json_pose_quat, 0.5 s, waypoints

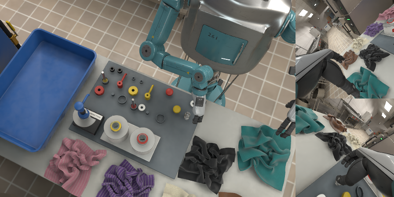R 401 29 992, 0 0 -100, 95 30 0, 39, tips 15 19 124, 24 74 125, 6 74 125. L 381 318 1244, 0 0 -100, -100 0 0, 96, tips 15 12 123, 21 -106 124, 4 -106 125. Base. Camera 868 -6 2198, -34 -16 -93, -43 90 0
{"right": {"position": [0.401, 0.029, 0.992], "rotation": [0.001, 0.593, 0.805, 0.000], "gripper": 0.039, "thumb": [0.015, 0.019, 0.124], "index": [0.024, 0.074, 0.125], "middle": [0.006, 0.074, 0.125]}, "left": {"position": [0.381, 0.318, 1.244], "rotation": [0.000, 0.707, -0.707, 0.000], "gripper": 0.096, "thumb": [0.015, 0.012, 0.123], "index": [0.021, -0.106, 0.124], "middle": [0.004, -0.106, 0.125]}, "base": [0.000, 0.000, 0.000]}

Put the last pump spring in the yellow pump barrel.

{"right": {"position": [0.405, -0.007, 0.993]}}
